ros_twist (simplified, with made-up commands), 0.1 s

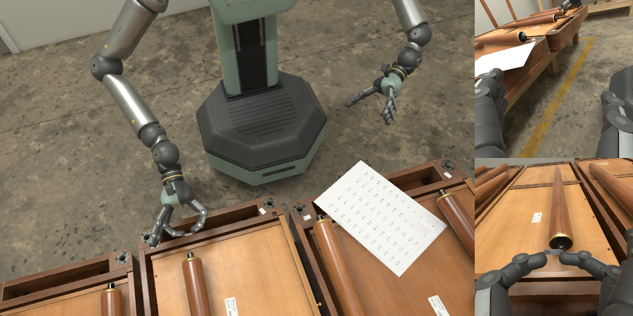R 623 -363 168, 92 4 -38, 4 -100 -1, 14, tips 0 -18 129, 23 94 136, 0 14 130, -23 97 134. L 344 287 138, 50 -83 -27, -86 -42 -29, 126, tips 0 76 145, 23 -74 147, 0 -74 147, -23 -74 147. Camera 1102 -247 1103, -59 6 -81, 24 96 -10

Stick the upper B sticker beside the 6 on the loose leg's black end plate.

right_twist: {linear: {x: -0.022, y: -0.012, z: -0.044}, angular: {x: 0.03, y: -0.04, z: -0.02}}
right_gripper: {position: 0.010}
right_thumb: {thumb_x: 0.000, thumb_y: 0.000, thumb_z: 0.000}
right_index: {index_x: 0.000, index_y: 0.000, index_z: 0.000}
right_middle: {middle_x: 0.000, middle_y: 0.000, middle_z: 0.000}
right_ring: {ring_x: 0.000, ring_y: 0.000, ring_z: 0.000}
left_twist: {linear: {x: 0.000, y: 0.000, z: 0.000}, angular: {x: 0.00, y: 0.00, z: 0.00}}
left_gripper: {position: 0.126}
left_thumb: {thumb_x: 0.000, thumb_y: 0.000, thumb_z: 0.000}
left_index: {index_x: 0.000, index_y: 0.000, index_z: 0.000}
left_middle: {middle_x: 0.000, middle_y: 0.000, middle_z: 0.000}
left_ring: {ring_x: 0.000, ring_y: 0.000, ring_z: 0.000}
